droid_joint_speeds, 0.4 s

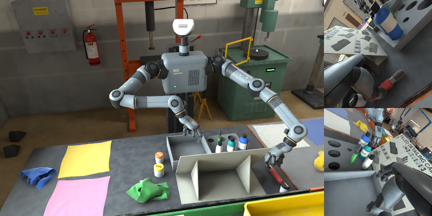R joints 42 60 -59 134 43 -62 38, 465 -36 971, 1 0 -100, 70 71 1, 74, tips 16 2 123, 28 92 125, 6 93 125, -13 40 67. L joints 61 50 -94 25 -23 73 53, 654 365 875, 18 0 -98, -1 100 -1, 42, tips 17 -18 124, 26 -76 125, 6 -76 125, -13 -40 66. Torso joints 694. Base. Camera 1511 -302 1782, -86 8 -50, 12 99 -4

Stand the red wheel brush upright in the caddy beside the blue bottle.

[0.00, 0.00, 0.00, 0.00, 0.00, 0.00, 0.00, 0.22, 0.000, 0.000, 0.000, 0.000, 0.000, 0.000, 0.000, 0.000, 0.000, 0.000, 0.000, 0.000, -0.09, -0.29, -0.21, -0.46, 0.28, 0.11, -0.15, 0.57, 0.000, 0.000, 0.000, 0.000, 0.000, 0.000, 0.000, 0.000, 0.000, 0.000, 0.000, 0.000, 0.000, 0.000, 0.000, 0.000]
